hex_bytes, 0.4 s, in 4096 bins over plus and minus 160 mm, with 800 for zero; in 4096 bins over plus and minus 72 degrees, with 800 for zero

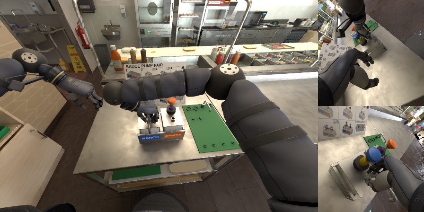R -53 401 317, 1 100 -6, 84 2 54, 14, tips 15 34 123, 21 62 125, 3 64 125, -12 57 122, -28 59 109. L -300 331 326, 0 100 -1, -100 0 -4, 44, tips 15 -17 124, 23 -76 126, 6 -77 125, -10 -40 66, -21 -39 59. Base. Camera 563, 0 70 71, 100 0 0

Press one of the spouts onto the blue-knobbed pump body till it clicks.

7FB804792800800800FFE8008008008008008008008008008008008008008008008008008008008008008A5800800800800800800800800800800800800800800800800800800
